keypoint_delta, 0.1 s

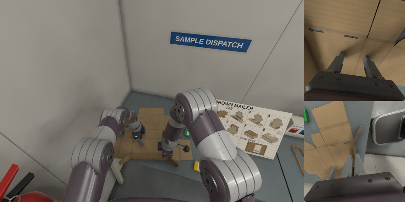R 69 753 374, -5 99 15, -6 15 -99, 10. L -65 859 527, 24 97 -1, 5 0 100, 59. Base. Camera 877, 0 69 72, 100 0 0

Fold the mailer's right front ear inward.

R530514469502498507502500498 L500513497500499504500499495 B500500500
